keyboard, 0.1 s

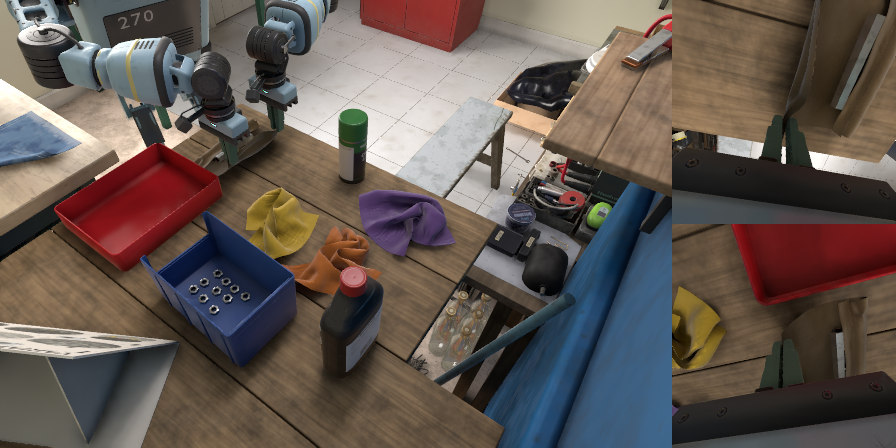R -248 678 800, 0 100 0, -79 1 61, 2. L -154 681 928, -1 100 0, -80 -1 60, 7. Base. Camera 750, -1 75 66, 100 1 0

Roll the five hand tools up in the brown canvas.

R> d4 f6 s3 x2 L> d4 f7 s3 x1
